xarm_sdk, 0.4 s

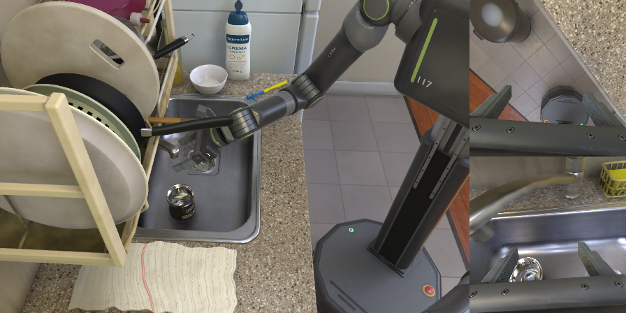R 546 -480 196, 57 -57 -59, -70 -71 0, 91. L 641 234 246, 0 0 -100, 0 -100 0, 110. Camera 954 201 1021, -46 -51 -73, -74 67 0
right.set_servo_cartesian([545.8, -480.4, 196.2, 179.9, -53.8, -44.6])
right.set_gripper_position(706)
left.set_servo_cartesian([641.1, 234.2, 245.9, -179.9, 0.1, 0.0])
left.set_gripper_position(850)

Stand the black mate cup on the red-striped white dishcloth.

right.set_servo_cartesian([554.7, -431.5, 156.7, 179.9, -37.6, -44.8])
right.set_gripper_position(792)
left.set_servo_cartesian([641.3, 234.5, 245.6, -179.9, 0.1, 0.0])
